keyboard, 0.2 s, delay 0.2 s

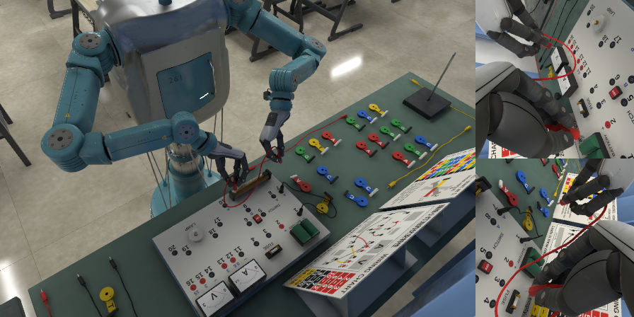R -1 779 567, 16 89 -42, 93 0 36, 4, tips 15 34 125, 25 52 126, 6 54 125. L 130 779 663, 35 89 -29, 63 0 78, 3, tips 15 -35 124, 25 -50 125, 7 -56 125. Base. Camera 1026, 1 77 64, 100 -1 0

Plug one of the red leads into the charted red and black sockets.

R> d24 f21 s13 i3 j1 x4 L> d27 f17 s21 x3
